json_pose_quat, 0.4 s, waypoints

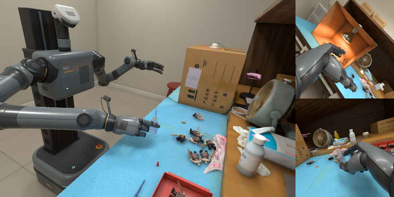R 654 -129 57, 38 78 -50, 92 -24 32, 5, tips 24 43 122, 27 88 127, 6 40 64, -13 37 59. L 452 340 182, 77 -64 -9, -64 -77 3, 96, tips 17 13 122, 29 -106 124, 6 -107 125, -18 -107 121. Camera 874 -622 414, -39 83 -40, 89 45 8
{"right": {"position": [0.654, -0.129, 0.057], "rotation": [0.179, -0.635, -0.590, -0.465], "gripper": 0.005, "thumb": [0.024, 0.043, 0.122], "index": [0.027, 0.088, 0.127], "middle": [0.006, 0.040, 0.064], "ring": [-0.013, 0.037, 0.059]}, "left": {"position": [0.452, 0.340, 0.182], "rotation": [0.240, 0.699, -0.239, 0.629], "gripper": 0.096, "thumb": [0.017, 0.013, 0.122], "index": [0.029, -0.106, 0.124], "middle": [0.006, -0.107, 0.125], "ring": [-0.018, -0.107, 0.121]}}

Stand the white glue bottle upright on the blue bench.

{"right": {"position": [0.647, -0.139, 0.033], "rotation": [0.204, -0.618, -0.572, -0.499], "gripper": 0.000, "thumb": [0.026, 0.055, 0.117], "index": [0.026, 0.076, 0.128]}}
